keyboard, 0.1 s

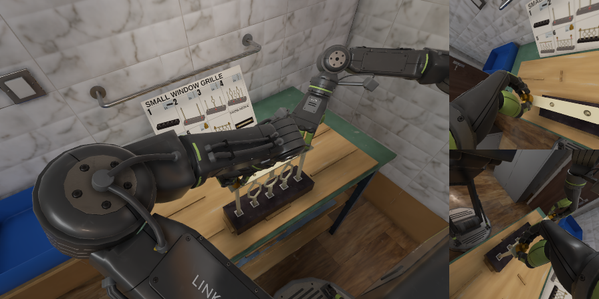R 190 493 447, 0 100 -1, -61 0 -79, 16, tips 15 31 124, 23 62 125, 5 63 125, -10 40 60, -21 39 54. L -17 491 330, 1 100 0, 93 -1 -37, 16, tips 16 -32 124, 24 -63 125, 5 -62 125, -9 -40 60, -21 -39 54. Base. Camera 731, -7 74 66, 100 10 0

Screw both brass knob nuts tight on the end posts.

R> e11 x15 thumb 0 -2 1 middle 0 1 0 little 0 1 -1 L> f1 e10 x14 thumb -1 4 2 index 0 -3 1 middle 0 -2 1 little 0 -1 -1
